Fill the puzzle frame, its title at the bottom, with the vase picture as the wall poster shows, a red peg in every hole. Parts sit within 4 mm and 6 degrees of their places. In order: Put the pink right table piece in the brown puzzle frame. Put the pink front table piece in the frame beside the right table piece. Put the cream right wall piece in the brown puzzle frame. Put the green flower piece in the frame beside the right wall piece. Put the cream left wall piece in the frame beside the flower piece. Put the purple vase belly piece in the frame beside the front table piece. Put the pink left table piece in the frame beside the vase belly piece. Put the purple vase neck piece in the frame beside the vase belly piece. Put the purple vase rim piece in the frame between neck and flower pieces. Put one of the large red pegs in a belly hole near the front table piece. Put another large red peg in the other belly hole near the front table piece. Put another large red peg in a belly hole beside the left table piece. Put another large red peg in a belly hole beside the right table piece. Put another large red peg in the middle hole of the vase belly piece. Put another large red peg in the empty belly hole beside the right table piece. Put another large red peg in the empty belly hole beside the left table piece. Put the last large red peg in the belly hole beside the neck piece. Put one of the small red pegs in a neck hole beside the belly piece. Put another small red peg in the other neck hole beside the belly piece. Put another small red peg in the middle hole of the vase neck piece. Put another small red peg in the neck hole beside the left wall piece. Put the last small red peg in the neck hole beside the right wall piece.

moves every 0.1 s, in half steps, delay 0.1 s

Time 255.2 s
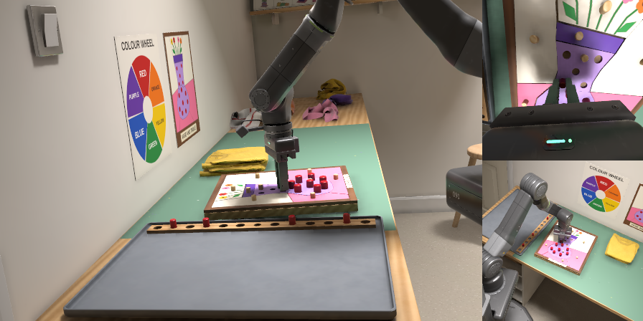C513 R516599580500600500480501598013e559466546

hold
hold
hold
R502496498
R502490498
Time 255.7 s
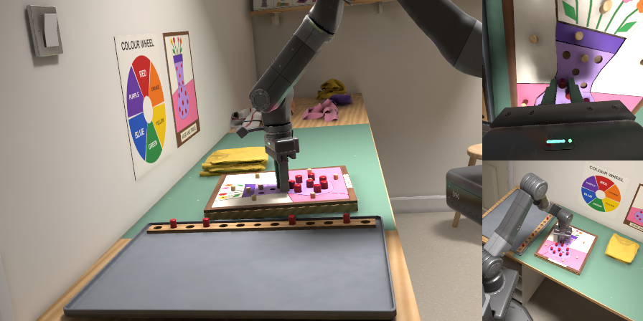C513 R516600580500600499480501598023e559466546

R502482498
R502470500
R501458494
R502450467500504500500
